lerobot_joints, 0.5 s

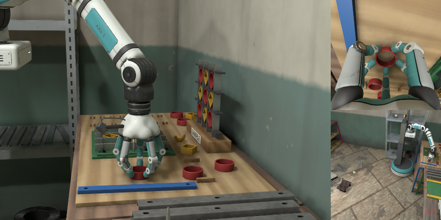R joints 46 66 69 0 45 -91, 515 -472 35, 0 0 -100, 70 71 0, 52, tips 0 -34 147, 33 -11 147, 20 28 147, -20 28 146, -33 -11 146. Torso joints 791. Base. Camera 400 -1490 414, 17 96 -21, 98 -17 1
{"j1.pos": 46.0, "j2.pos": 66.2, "j3.pos": 68.6, "j4.pos": -0.1, "j5.pos": 45.0, "j6.pos": -91.3, "grip.pos": 33, "thumb_x.pos": 0.0, "thumb_y.pos": -33.8, "thumb_z.pos": 146.5, "index_x.pos": 32.7, "index_y.pos": -10.6, "index_z.pos": 146.6, "middle_x.pos": 20.0, "middle_y.pos": 28.1, "middle_z.pos": 146.6, "ring_x.pos": -20.0, "ring_y.pos": 27.7, "ring_z.pos": 146.4, "little_x.pos": -32.7, "little_y.pos": -10.7, "little_z.pos": 146.4, "t1.pos": 790.8, "forward.pos": 0.0, "left.pos": 0.0, "turn_left.pos": 0.0}

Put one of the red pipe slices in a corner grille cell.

{"j1.pos": 44.2, "j2.pos": 57.6, "j3.pos": 80.2, "j4.pos": -0.1, "j5.pos": 42.0, "j6.pos": -89.4, "grip.pos": 22, "thumb_x.pos": 0.0, "thumb_y.pos": -24.8, "thumb_z.pos": 142.5, "index_x.pos": 17.7, "index_y.pos": -5.6, "index_z.pos": 140.6, "middle_x.pos": 11.0, "middle_y.pos": 15.1, "middle_z.pos": 140.6, "ring_x.pos": -12.0, "ring_y.pos": 16.7, "ring_z.pos": 140.4, "little_x.pos": -18.7, "little_y.pos": -5.7, "little_z.pos": 140.4, "t1.pos": 790.9, "forward.pos": 0.0, "left.pos": -0.1, "turn_left.pos": 0.0}
